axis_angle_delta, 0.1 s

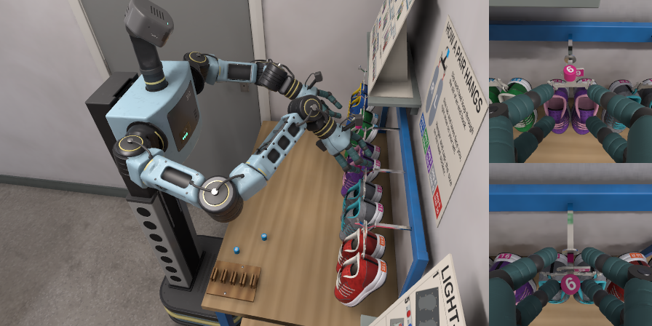R 653 -84 1166, 69 0 -72, 0 -100 1, 22, tips 19 -20 131, 19 18 130, -19 19 131, -19 -19 131. L 567 101 1185, 83 0 -56, 0 -100 0, 31, tips 18 24 131, 19 -24 131, -19 -24 131, -19 24 131. Base. Camera 587 -817 1835, -25 69 -67, 96 24 -12

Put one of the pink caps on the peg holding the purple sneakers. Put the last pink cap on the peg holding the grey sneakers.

right position: 0.0 0.0 0.0; gripper: 3.2; thumb: 0.0 -0.3 0.0; index: 0.0 0.5 0.1; middle: 0.0 0.5 0.1; ring: 0.0 -0.5 0.0
left position: 0.0 0.0 0.0; rotation: 1.00 -0.05 -0.03 0.1; gripper: 3.1; thumb: 0.0 0.0 0.0; index: 0.0 0.0 0.0; middle: 0.0 0.0 0.0; ring: 0.0 0.0 0.0
base: 0.0 0.0 0.0
